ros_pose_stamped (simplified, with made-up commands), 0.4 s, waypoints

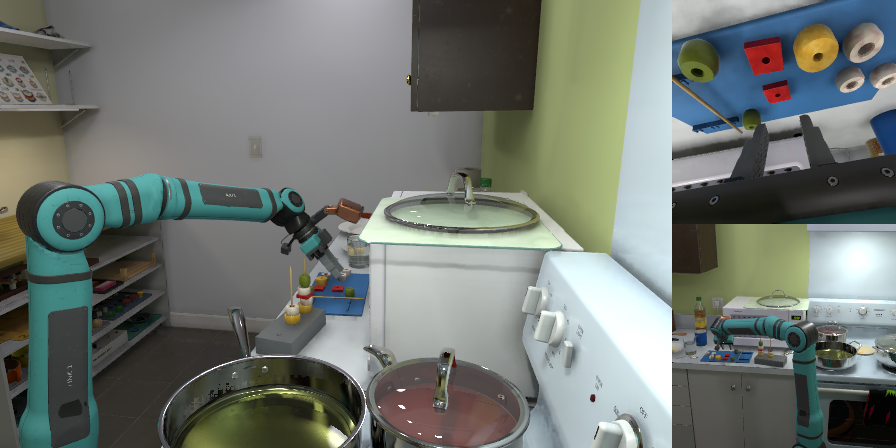R 583 463 65, 62 -4 -79, 8 100 1, 37. Base. Camera 642 -783 491, -5 97 -23, 100 5 -2
pose: {position: {x: 0.5830, y: 0.4630, z: 0.0645}, orientation: {x: 0.038, y: 0.944, z: -0.010, w: 0.327}}
gripper: {position: 0.0366}
base: {forward: 0.0000, left: 0.0000, turn_left: 0.000}

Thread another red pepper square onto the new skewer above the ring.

pose: {position: {x: 0.5826, y: 0.4627, z: 0.0247}, orientation: {x: 0.034, y: 0.945, z: -0.009, w: 0.326}}
base: {forward: 0.0001, left: 0.0002, turn_left: 0.000}
